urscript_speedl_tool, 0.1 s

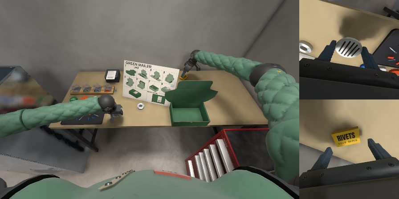R 336 727 869, -15 98 14, -66 0 -75, 94. L -235 720 427, 0 97 24, -100 0 -1, 67. Base. Head -2 52. Camera 791, 0 79 61, 100 0 0

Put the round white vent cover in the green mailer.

speedl(in_tool([0.000, 0.004, -0.005, 0.00, 0.00, 0.00]), a=5) # right
rq_move(37) # right
speedl(in_tool([-0.012, -0.241, -0.113, 0.00, 0.00, 0.00]), a=5) # left
rq_move(107) # left
set_base([0.000, 0.000, 0.00])
set_head([0.00, 0.00])
